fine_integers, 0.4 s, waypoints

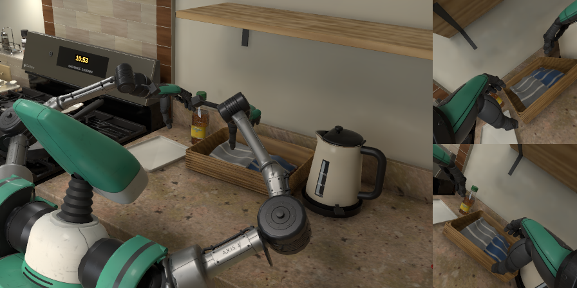R 628 -100 1122, 34 18 -92, 90 21 38, 81, tips 15 -1 125, 21 95 125, 4 95 125, -12 96 122, -27 95 107. L 628 105 1123, 34 -19 -92, -90 21 -38, 81, tips 15 1 125, 21 -95 125, 4 -95 125, -13 -95 122, -27 -96 107. Base. Camera -421 -690 1638, 77 48 -42, 55 -83 4
62790,-10030,112201,18041,23109,5420,8113,1473,-132,12452,2090,9488,12532,374,9474,12521,-1241,9568,12198,-2748,9453,10721,62794,10489,112308,-17990,23179,-5469,8122,1495,130,12461,2122,-9489,12544,370,-9493,12538,-1258,-9535,12191,-2744,-9585,10665,0,0,0

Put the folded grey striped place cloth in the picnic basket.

60111,-11472,113594,18050,23133,5391,9504,1468,-938,12353,2090,9988,12532,372,10300,12523,-1244,10359,12202,-2836,10297,10365,60064,12017,113695,-18005,23199,-5439,9600,1474,955,12360,2128,-10329,12542,424,-10335,12542,-1260,-10346,12193,-2848,-10281,10318,5,4,-1
